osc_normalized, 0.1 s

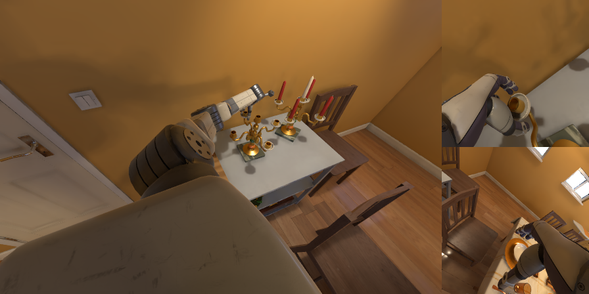R 487 -364 1316, 1 1 -100, 100 3 2, 96, tips 15 -12 123, 21 106 124, 4 106 125, -13 107 122, -28 104 102. L 527 721 992, 1 -2 -100, -10 -99 1, 71, tips 15 -4 124, 24 -89 125, 6 -90 125, -10 -41 62, -21 -39 57. Base. Head 66 50. Camera 81 71 1601, 26 59 -77, 92 -40 0

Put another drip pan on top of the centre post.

[0.000, 0.000, 0.000, 0.000, 0.000, 0.000, -1.00, 0.000, 0.000, 0.000, 0.000, 0.000, 0.000, 0.000, 0.000, 0.000, 0.000, 0.000, 0.000, 0.000, 0.000, 0.000, 0.000, 0.000, 0.000, 0.000, 0.000, 0.000, -0.46, 0.000, 0.000, 0.000, 0.000, 0.000, 0.000, 0.000, 0.000, 0.000, 0.000, 0.000, 0.013, 0.000, 0.000, 0.000, 0.000, 0.000, 0.000, 0.000, 0.000]
